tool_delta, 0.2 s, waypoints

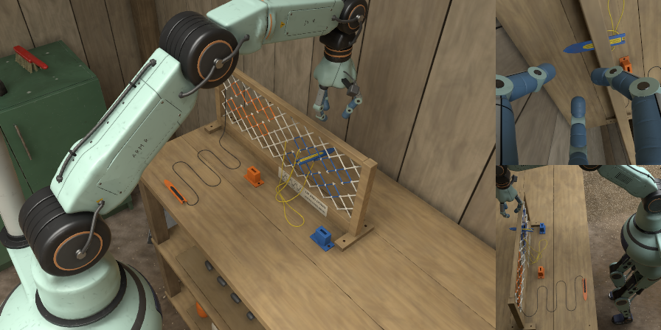R 190 635 880, 1 100 1, -97 1 24, 41, tips 0 -36 147, 21 12 146, -21 12 146. Base. Camera 1742, -1 68 74, 100 1 0

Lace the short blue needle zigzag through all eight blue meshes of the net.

R523521493499500553501t500500500i500500500m500500500 B500500500
